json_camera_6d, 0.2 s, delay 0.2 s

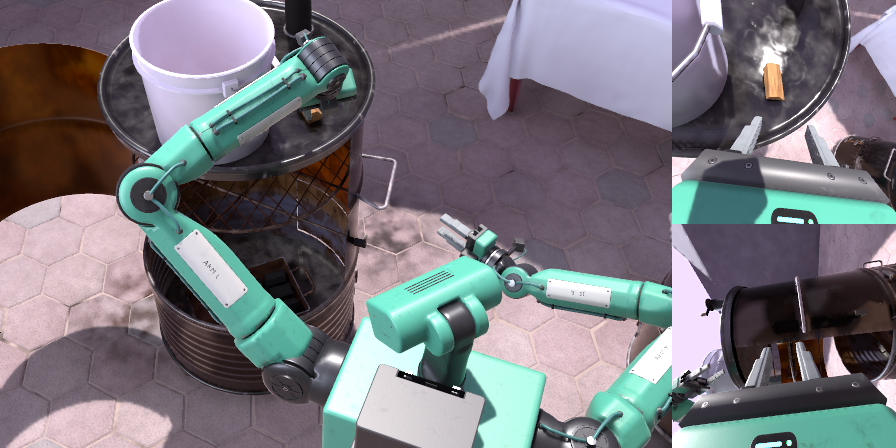R 245 5 1807, -71 -56 43, -2 63 78, 36. L -19 -227 1594, 2 23 97, 97 -23 4, 64. Camera 2065, 2 -67 -75
{"right": {"position": [0.245, 0.005, 1.807], "rotation": [0.705, -0.543, 0.457, -0.024, 0.626, 0.780], "gripper": 0.036}, "left": {"position": [-0.019, -0.227, 1.594], "rotation": [-0.233, -0.945, 0.231, 0.972, -0.231, 0.037], "gripper": 0.064}}

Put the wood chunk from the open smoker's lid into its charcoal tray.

{"right": {"position": [0.245, 0.005, 1.807], "rotation": [0.704, -0.543, 0.457, -0.024, 0.626, 0.780], "gripper": 0.036}, "left": {"position": [-0.027, -0.255, 1.613], "rotation": [-0.286, -0.940, 0.187, 0.927, -0.222, 0.303], "gripper": 0.064}}
